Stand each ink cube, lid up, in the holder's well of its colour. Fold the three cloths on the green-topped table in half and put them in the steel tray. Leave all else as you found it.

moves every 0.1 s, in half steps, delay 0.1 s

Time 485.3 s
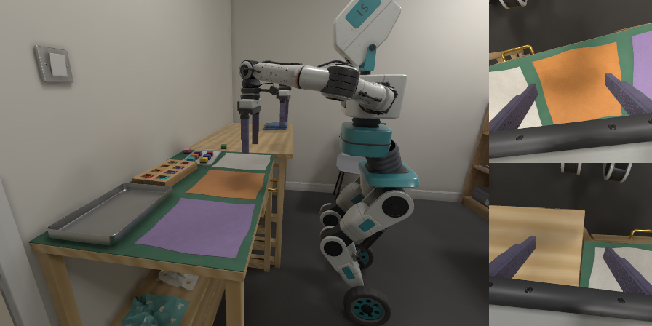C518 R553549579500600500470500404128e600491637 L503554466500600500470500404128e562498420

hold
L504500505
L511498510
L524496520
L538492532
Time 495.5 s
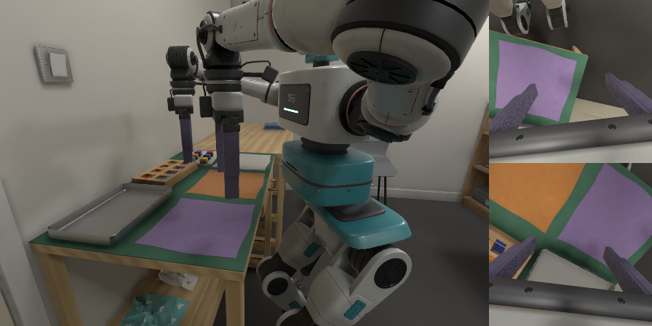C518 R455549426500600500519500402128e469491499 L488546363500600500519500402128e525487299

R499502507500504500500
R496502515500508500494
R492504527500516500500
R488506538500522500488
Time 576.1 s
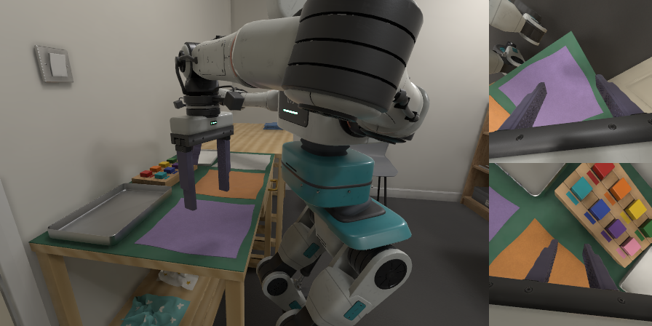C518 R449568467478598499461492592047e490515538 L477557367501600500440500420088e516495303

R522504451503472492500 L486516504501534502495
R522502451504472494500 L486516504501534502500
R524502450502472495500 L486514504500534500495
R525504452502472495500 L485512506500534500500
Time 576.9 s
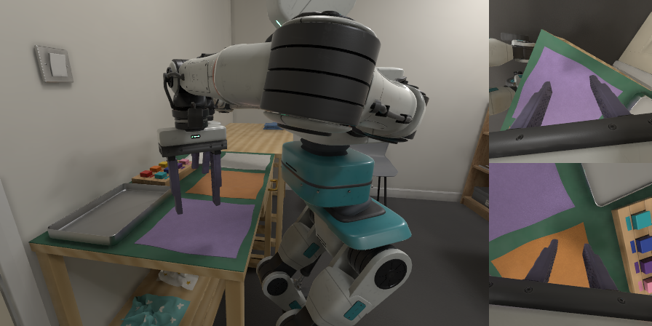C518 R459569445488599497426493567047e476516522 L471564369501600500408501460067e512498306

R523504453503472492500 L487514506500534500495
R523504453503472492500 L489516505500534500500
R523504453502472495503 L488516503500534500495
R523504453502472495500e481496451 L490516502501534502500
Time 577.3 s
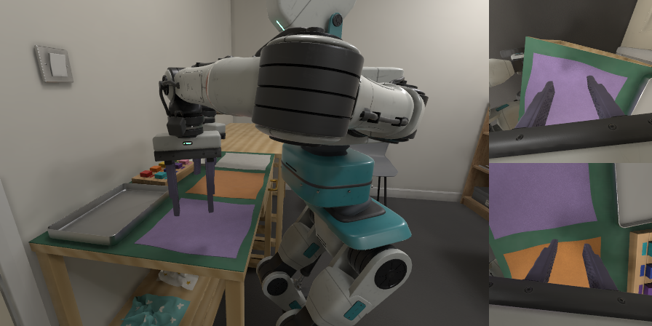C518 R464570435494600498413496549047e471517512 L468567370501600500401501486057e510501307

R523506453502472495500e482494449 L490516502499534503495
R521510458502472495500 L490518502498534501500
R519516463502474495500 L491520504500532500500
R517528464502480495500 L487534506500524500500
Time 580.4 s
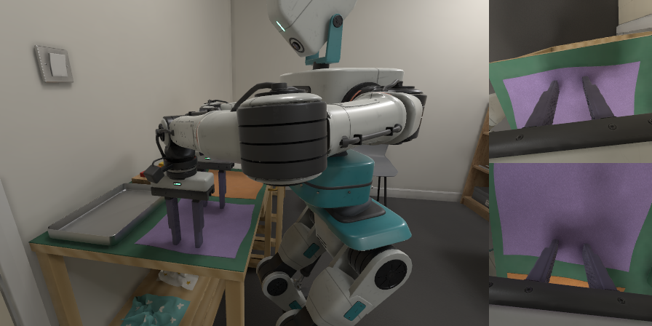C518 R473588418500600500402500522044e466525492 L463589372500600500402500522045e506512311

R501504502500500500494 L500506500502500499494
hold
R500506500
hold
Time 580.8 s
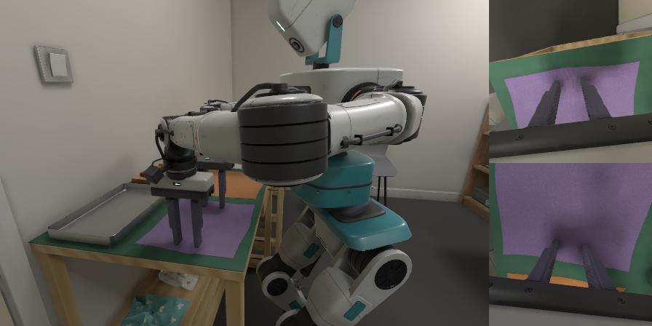C518 R473588418500600500402500522044e466525493 L463589372500600500402500522039e506512310

hold
hold
R500504500500500500495 L500508500500500500495
hold
R498506501 L500506500
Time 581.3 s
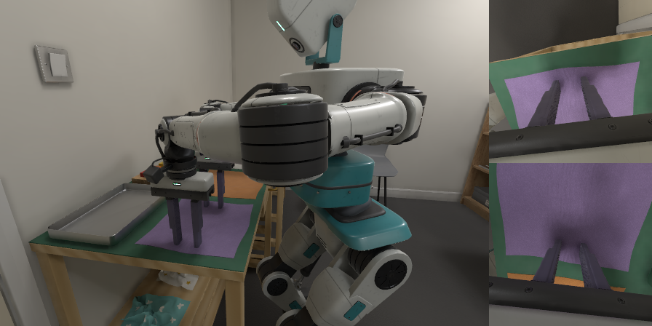C518 R473588418500600500402500522034e466525493 L463589372500600500402500522039e506512310

hold
hold
hold
R498506501500500500494 L500508500500500500494
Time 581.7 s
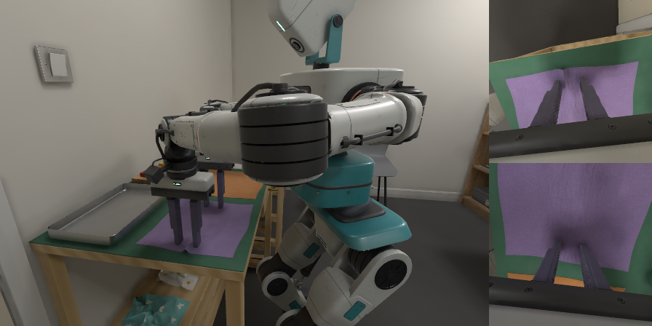C518 R473588418500600500402500521034e466525493 L463589372500600500402500522035e506512310

hold
hold
hold
L500506500
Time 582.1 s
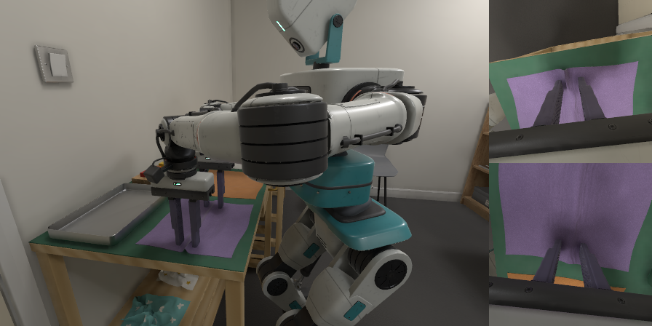C518 R473588418500600500402500521029e466525493 L463589372500600500402500522029e506512311

hold
R501504502500500500495 L500506500500500500495
hold
hold
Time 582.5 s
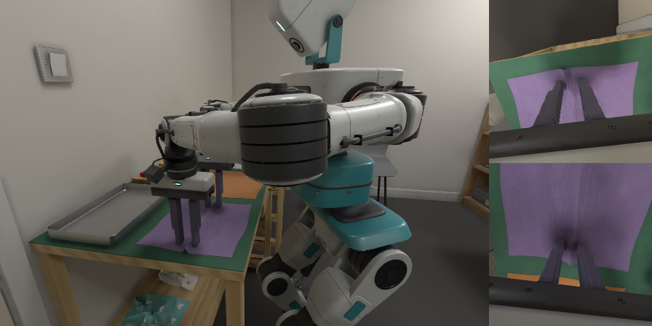C518 R473588418500600500402500521024e466525493 L463589372500600500402500522029e506512311

R499506503
hold
hold
R501506502502500499494 L500508500500500500494
hold
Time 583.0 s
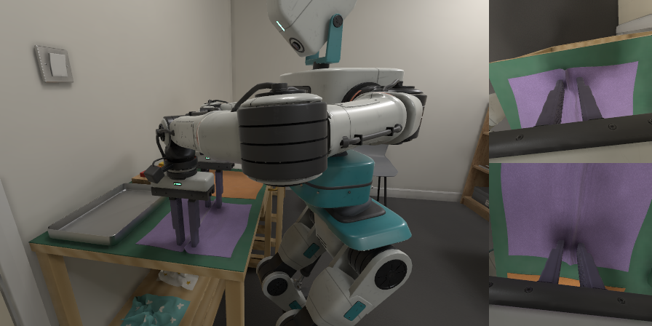C518 R473588418500600499402500521024e466525493 L463589372500600500402500522025e506512311

hold
hold
R498508501500500500495 L500506500502500499495
hold
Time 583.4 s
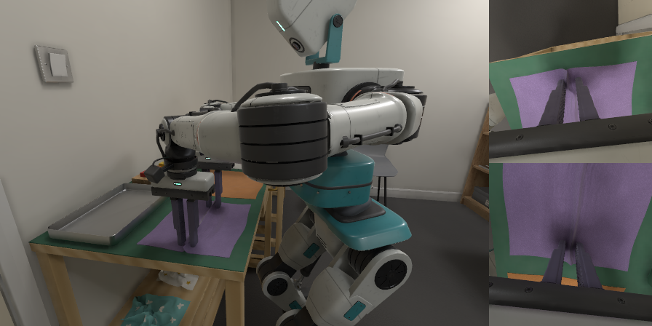C518 R473588418500600500402500521015e466525493 L463589372500600500402500522015e506512310

R498506501
hold
R498506501500500500495 L497508499500500500495
hold
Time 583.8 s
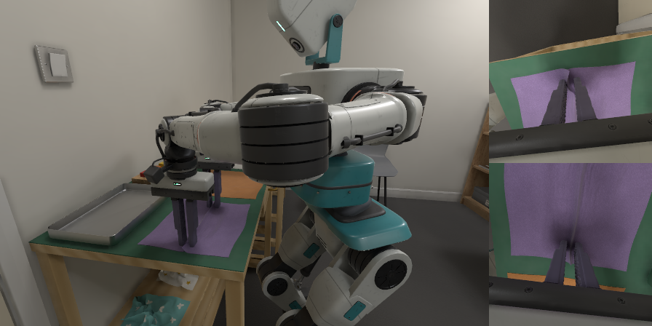C518 R473588418500600500402500521015e466525493 L463589372500600500402500522015e506512310

R501506502
L499506498
R501506502502500499497 L499506498500500500497
L499508498500500500497
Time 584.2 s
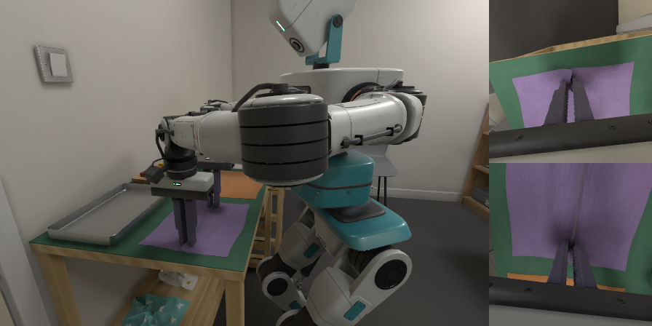C518 R473588418500600500402500521004e466525493 L463589372500600500402500522006e506512310

hold
hold
R500506500499500498495 L497508499500500500495
hold
hold
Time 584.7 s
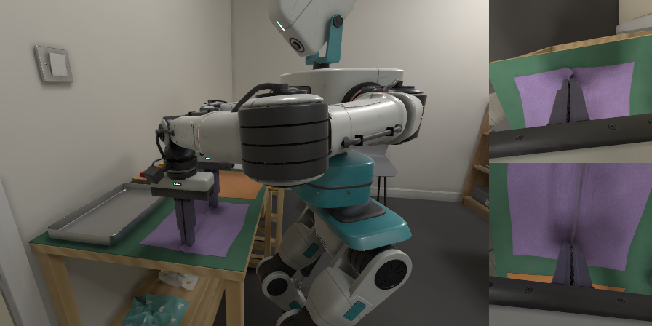C518 R473588418500600500402500521002e466525493 L463589372500600500402500522002e506512310

L497506499
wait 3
L497508499
hold
hold
R500500500 L497502499
R500492500501500502500 L497494499
R501478502 L499480498501500502500
R501466502501500502500 L502466499
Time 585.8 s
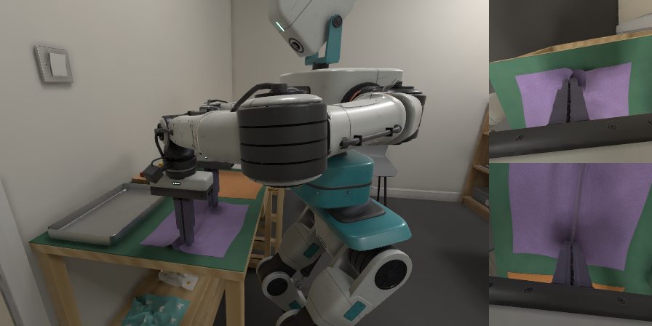C518 R473587418500600500402500521002e466525493 L463588372500600500402500522002e506512310

R500454500502500504500 L500454500500500504500
R500446500502500504500 L500446500500500504500
R500438500502500504500 L500438500500500504500
R500436500502500504500e499444492 L498434501502500504500e504464500
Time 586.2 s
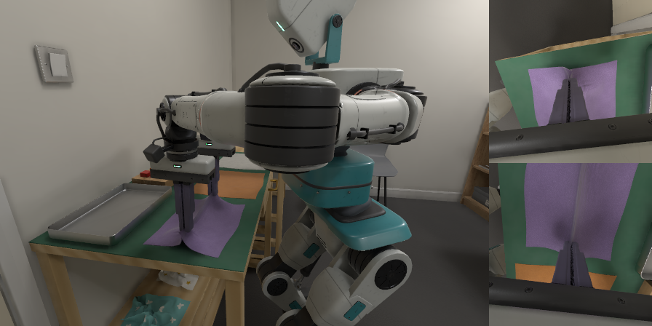C518 R473575418497600500402497521002e465518491 L463575372496600501402496522002e507507309

R496434502502500506500e498432494 L496432500502500504500e504478498
R491434504502500506500e501438497 L490434502501500506500e502470504
R476438506503500507500e506436504 L476442506501500508500e499466507
R461446510503500512500e508440508 L461444510503500512500e495470513
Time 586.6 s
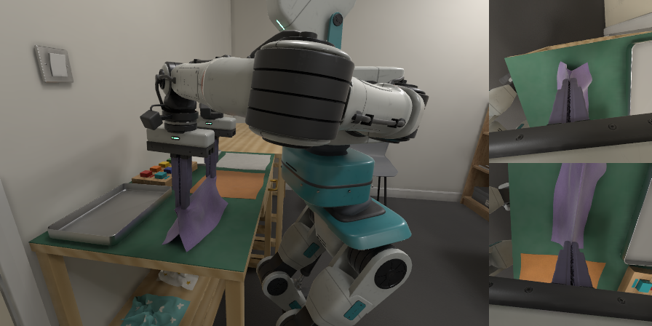C518 R471562418493600502403493521002e465507491 L461562372492600502403492522002e508502309

R445458515503500516500e507458510 L446456512502498514500e493482514
R437470516503500518500 L437470516503498518500e486488519
R431480517503500518500 L433480516503500518500
R429484517503498518500 L431484517503500518500
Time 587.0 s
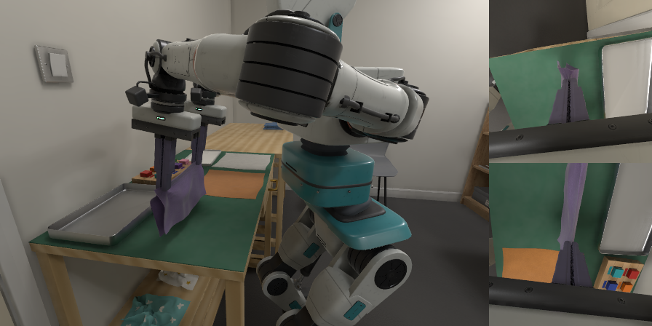C518 R459554421481598504404481521002e466498493 L449554375482598504404481520002e506497312

R427488518505498517500 L431488517503498518500
R427488518505500517500 L431490517503498518500
R429490517503500518500 L430490515503500518500
R429492517503498518500 L429492517503500518500
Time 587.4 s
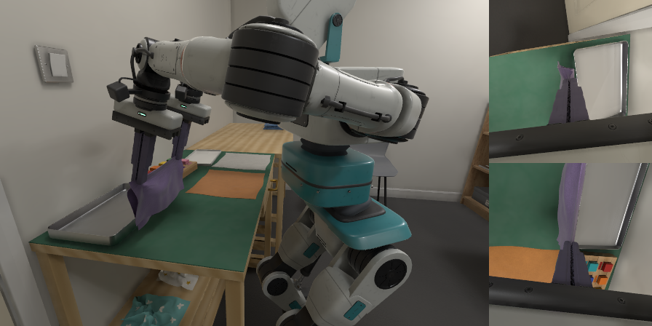C518 R444551425470595507407469519002e467496495 L434551379470595506407469519002e503497317

R429496517503500516500 L429496517503500516500e484500524
R428500516502500514500 L430498515502498514500
R430502515503500512500 L429502513502498514500
R432506514502500510500 L432506514503500512500
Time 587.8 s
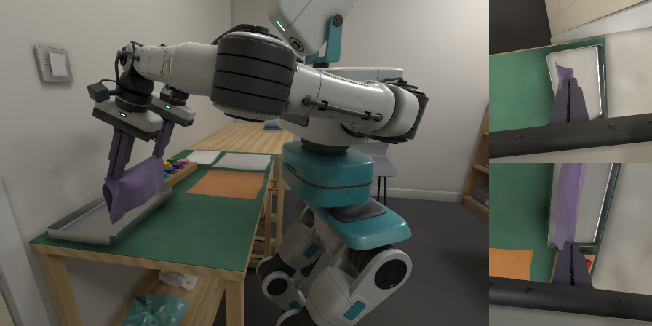C518 R426550429459591509411458518002e467497497 L417550383459591508411458518002e497498324

R432510514501500508500 L432510514502500510500
R432512514499500509500 L432510514502500510500
R432512514500500511500 L431512512502500510500
R434514513502500510500 L433512511501500508500
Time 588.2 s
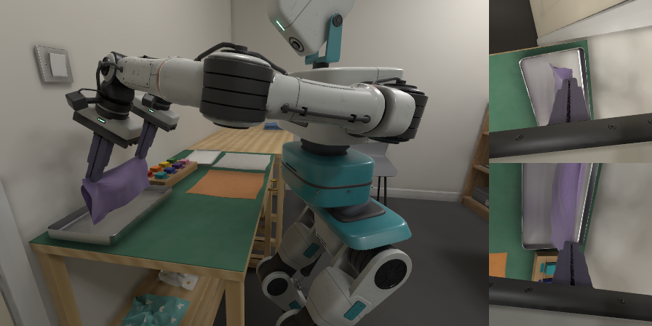C518 R413552432454588509414453518002e467498497 L404552386454588510414453517002e494501331

R438512512501500508500 L438514512499500509500
R444512511501500508500 L441512510499500509500
R452510510501498508500 L451508508501498508500
R462508508 L459506507501498506500
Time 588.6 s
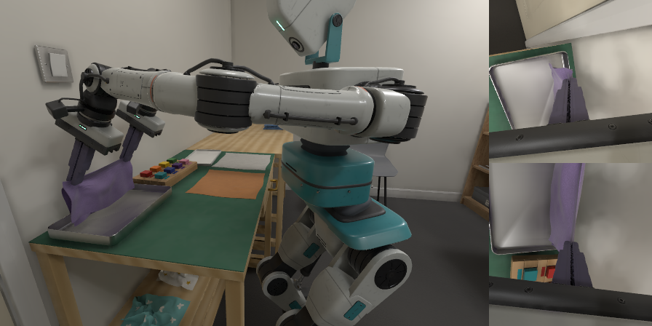C518 R400555435449585511416448517002e466501496 L391555388449586510416448517002e490504342

R474504505502500504500 L472504506501500506500
R484502503 L484502503
R492500501 L491502499
hold
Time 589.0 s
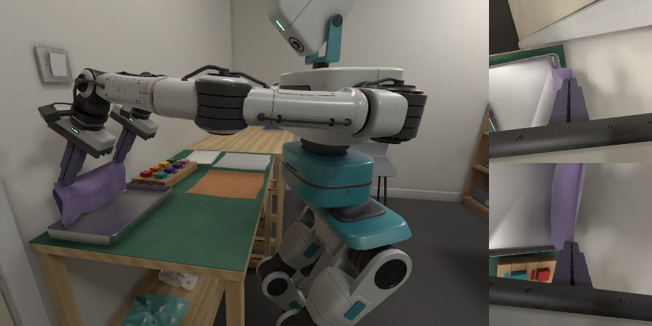C518 R395556436447584511417446516002e466502495 L385556389447584511418446517002e488506348

L500500500
hold
hold
hold
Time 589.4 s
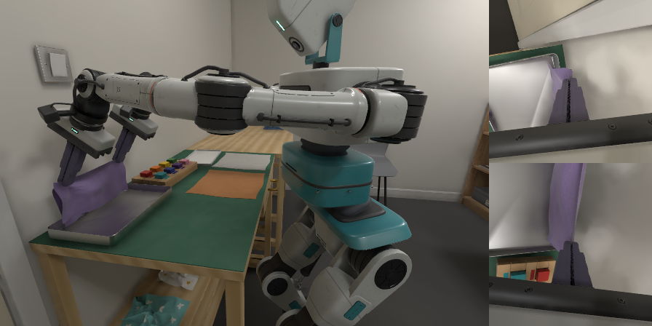C518 R395556436447584511417446516002e466502495 L385556389447584511418446517002e488506348

hold
R500500500
hold
hold
hold
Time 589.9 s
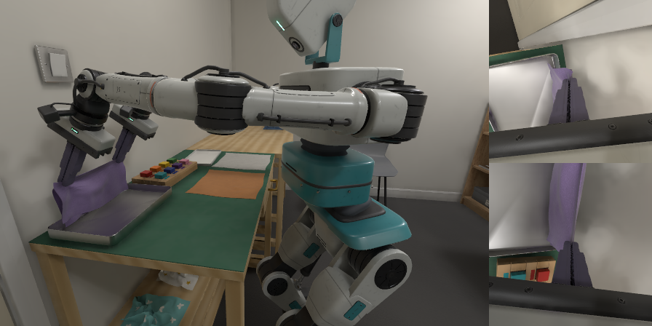C518 R395556436447584511417446516002e466502495 L385556389447584511418446517002e488506348

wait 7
R498504501 L497504499
R497510499 L497510499
R497520499 L497518499
R501524497 L499524498e502502495
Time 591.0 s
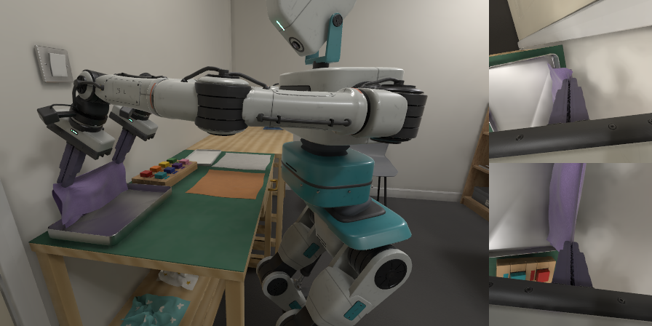C518 R394557436447584511417446516002e466502495 L385557389447584511418446517002e488507348

R509524496 L509522496e503502481
R519520494 L519516494499500498500
R524516494499500498500 L524516494
R524514496 L524516496
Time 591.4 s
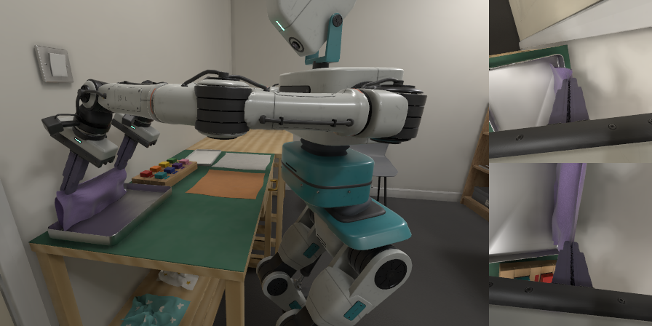C518 R397562435447584511417446516002e466505495 L388562388447584511417446517002e489508344

R526516495498500496500 L526516495499500498500
R526516495 L526518495
R524518496 L524518494500500496500
R523520497501500497500 L522520495
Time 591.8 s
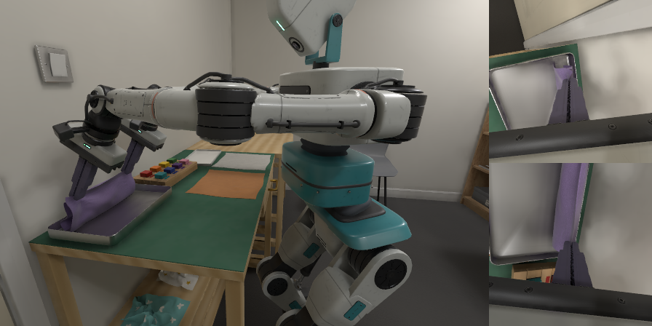C518 R402565434449585510417448517002e466506496 L392565387448585510417447517002e490509339

R523520497500500496500 L522520495500500496500
R524520494 L523520497
R522520495498500496500 L522520495499500498500
R523520497 L522520495498500496500
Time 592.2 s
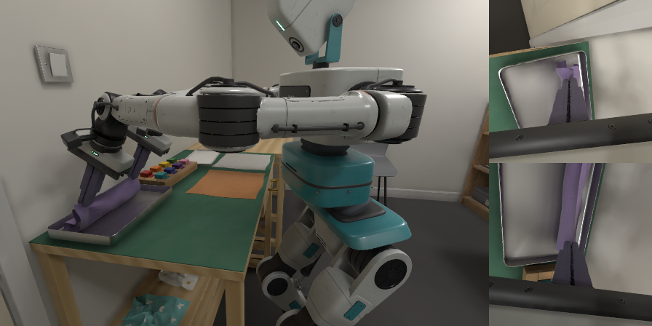C518 R408570433450586510415449517002e466508497 L398570386450586510415449517002e492511334

R523520497498500496500 L522520495
R523522497 L523520497498500496500
R520522496500502496500e500504500 L522522495
R520522496500500496500e499504498 L520522496500500496500
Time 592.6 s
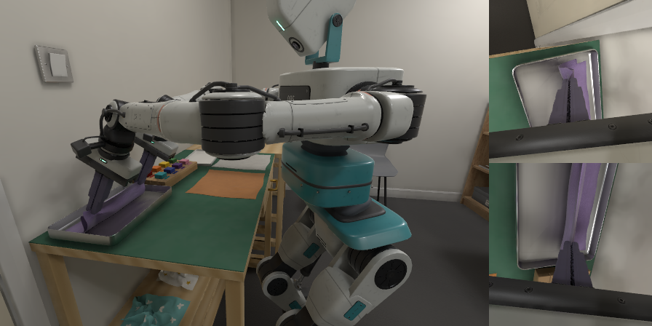C518 R412574432452587509414451517002e466510497 L402574386452587509414451517002e493512332

R520522496500500496500e500506500 L520524496500500496500
R521524498500500496500e500508500 L520524496498500496500
R520524496500500496500 L520524496498500496500
R520522496498500496500 L517522495498500496500
